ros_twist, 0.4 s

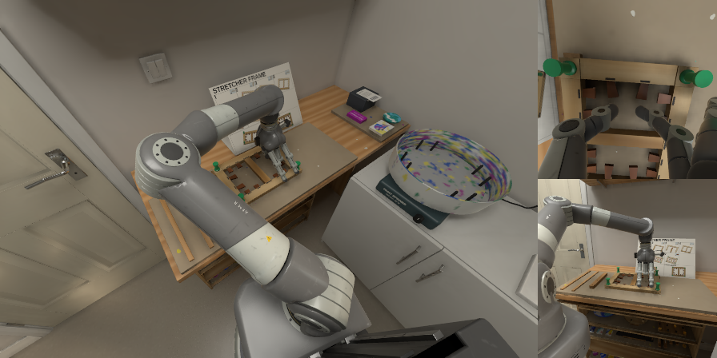R 591 -96 57, 4 -7 -100, -96 -29 -1, 27, tips 0 -27 176, 30 125 157, 0 24 178, -30 125 157. Camera 11 130 691, 59 -22 -78, -35 -94 0

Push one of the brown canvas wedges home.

twist: {linear: {x: 0.002, y: -0.003, z: -0.018}, angular: {x: 0.00, y: 0.00, z: 0.00}}
gripper: {position: 0.027}
thumb: {thumb_x: 0.000, thumb_y: 0.000, thumb_z: 0.000}
index: {index_x: 0.000, index_y: 0.000, index_z: 0.000}
middle: {middle_x: 0.000, middle_y: 0.000, middle_z: 0.000}
ring: {ring_x: 0.000, ring_y: 0.000, ring_z: 0.000}
